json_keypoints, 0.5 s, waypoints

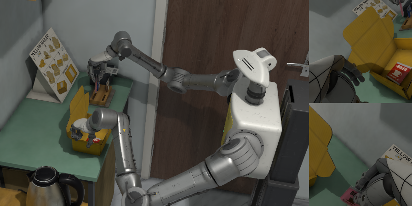R 753 -371 175, 6 6 -100, 96 28 7, 1, tips 17 41 134, 26 58 136, 7 59 135, -11 45 63. L 697 27 127, 8 -4 -100, -88 46 -9, 44, tips 14 -21 134, 25 -81 136, 7 -81 135, -11 -43 72. Base. Camera 273 1370 1347, 9 -81 -58, -98 -16 8
{"right": {"points": [746.1, -377.8, 295.0, 743.2, -374.0, 174.6, 762.9, -368.1, 176.1], "thumb": [17.0, 41.3, 134.5], "index": [25.9, 57.6, 135.8], "middle": [7.2, 58.7, 135.0], "ring": [-10.8, 44.5, 62.6]}, "left": {"points": [687.9, 31.3, 246.4, 668.7, 41.5, 124.1, 725.3, 11.9, 129.5], "thumb": [13.6, -20.5, 134.3], "index": [25.2, -80.8, 135.7], "middle": [7.2, -80.8, 135.5], "ring": [-10.6, -43.4, 71.7]}, "base": [0.0, 0.0, 0.000]}

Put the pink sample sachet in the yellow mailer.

{"right": {"points": [712.3, -320.0, 290.0, 716.1, -306.6, 170.4, 731.9, -294.7, 173.9], "thumb": [18.0, 53.4, 130.5], "index": [23.9, 49.6, 132.8], "middle": [6.6, 53.2, 132.4], "ring": [-10.8, 46.2, 60.7]}, "left": {"points": [688.0, 31.4, 246.2, 668.9, 41.5, 123.9, 725.4, 12.0, 129.4], "thumb": [13.9, -20.7, 134.4], "index": [25.2, -80.5, 135.9], "middle": [7.1, -81.0, 135.5], "ring": [-10.7, -43.1, 71.9]}}
